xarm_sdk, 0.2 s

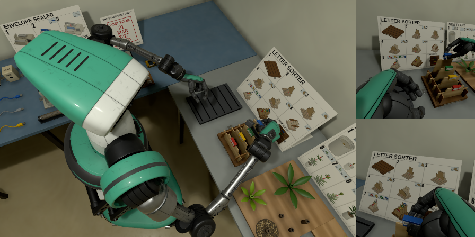R 608 -159 178, 23 58 -78, 97 -6 24, 8, tips 16 33 124, 23 57 126, 6 56 125, -10 43 56, -22 42 51. L 438 73 193, -5 -70 -71, -100 7 1, 17, tips 15 -31 125, 23 -63 125, 7 -63 126, -10 -40 66, -21 -39 59. Base. Camera 86 -406 1058, 21 44 -87, 89 -46 -2
right.set_servo_cartesian([608.5, -159.3, 177.8, 163.0, -35.4, 96.2])
right.set_gripper_position(73)
right.move_thumb(15.7, 33.1, 124.2)
right.move_index(23.4, 56.9, 125.7)
right.move_middle(6.2, 55.9, 125.1)
right.move_ring(-10.2, 43.0, 55.9)
right.move_little(-21.8, 41.5, 51.2)
left.set_servo_cartesian([437.7, 73.0, 193.2, 179.4, -44.7, -93.4])
left.set_gripper_position(150)
left.move_thumb(15.1, -31.0, 124.8)
left.move_index(23.2, -62.5, 125.4)
left.move_middle(6.8, -63.2, 125.6)
left.move_ring(-9.9, -40.4, 65.7)
left.move_little(-21.4, -39.2, 59.3)
base.move(0.0, 0.0, 0.0)

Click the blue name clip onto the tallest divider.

right.set_servo_cartesian([608.7, -159.9, 177.0, 163.0, -35.4, 95.9])
right.set_gripper_position(0)
right.move_thumb(16.7, 41.1, 122.2)
right.move_index(23.4, 53.9, 124.7)
right.move_middle(6.1, 52.8, 124.1)
right.move_ring(-10.2, 43.6, 55.9)
right.move_little(-21.2, 40.7, 52.0)
left.set_servo_cartesian([437.8, 73.0, 193.2, 179.4, -44.7, -93.4])
left.set_gripper_position(148)
left.move_thumb(15.0, -31.0, 124.8)
left.move_index(23.2, -62.7, 125.7)
left.move_middle(7.5, -63.5, 125.4)
left.move_ring(-10.0, -40.3, 65.9)
left.move_little(-21.1, -39.2, 59.4)
